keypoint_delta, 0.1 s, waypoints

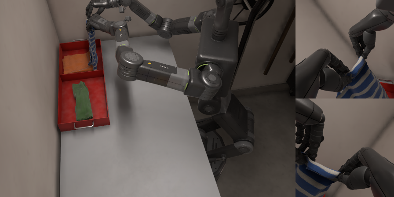R -319 955 1324, -63 77 -14, -76 -64 -10, 0, tips 16 38 125, 23 52 126, 4 52 128, -12 47 121, -28 49 109. L -288 955 1231, -53 77 36, 64 64 -43, 0, tips 17 -39 124, 22 -54 127, 4 -53 125, -13 -47 121, -28 -49 109. Base. Camera 1234, 0 79 62, 100 0 0

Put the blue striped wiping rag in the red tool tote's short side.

R478510497500500500500500500t505542475i495472486m501484491r500500500l500500500 L476510496498500498498500498t504460477i496528486m501511494r500500501l500499500 B500500500
